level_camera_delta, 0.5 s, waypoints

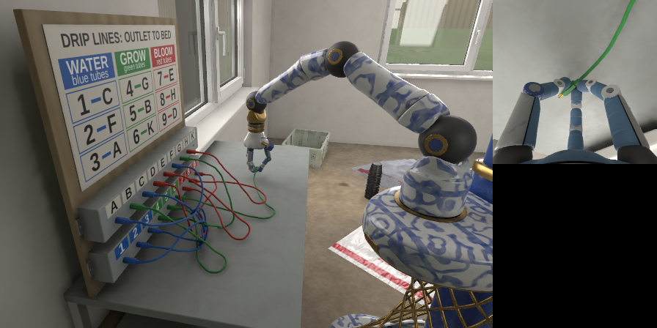R 36 492 1079, 0 100 -1, -100 0 -4, 7, tips 0 -16 146, 8 8 145, -5 6 143. Base. Camera 529, 0 40 92, 100 0 0

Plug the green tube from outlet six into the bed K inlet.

R476408454503432506493t500516492i487489491m509492494 B500500500
